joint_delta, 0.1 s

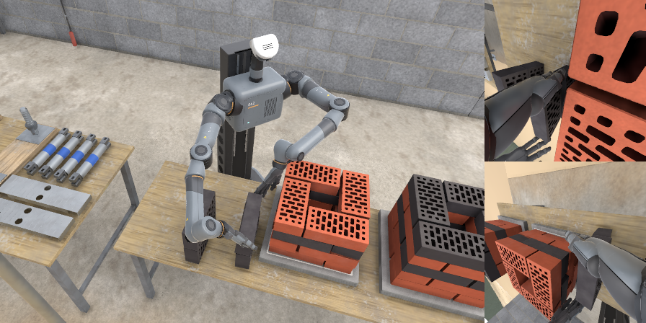R joints 61 58 -62 23 -38 99 -131, 643 -351 333, -12 99 0, 30 4 -95, 30, tips 58 103 74, 33 143 97, 6 156 97, -24 158 75. L joints 89 31 -81 90 -102 53 95, 526 -148 260, 81 -17 -55, 56 46 68, 28, tips 58 -103 74, 33 -143 96, 6 -153 101, -23 -151 88. Torso joints 557. Base. Camera 1232 -804 1455, -58 37 -72, 50 87 5

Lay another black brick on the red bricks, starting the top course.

R490527524564522510588497t500500500i500500500m500494507r504467538 L520509517508476506588501t500500500i500501501m500500501r503528526 T501 B500500500
